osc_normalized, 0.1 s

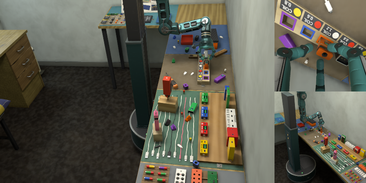R 365 -87 104, 6 -5 -100, 2 100 -5, 38, tips 0 -27 153, 24 14 153, -24 14 152. Base. Camera 312 -1774 1148, -21 77 -61, 98 18 -10

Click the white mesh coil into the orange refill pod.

[0.062, 0.003, 0.053, 0.000, -0.001, 0.013, 0.47, 0.000, 0.000, 0.000, 0.000, 0.000, 0.000, 0.000, 0.000, 0.000, 0.000, 0.000, 0.000]
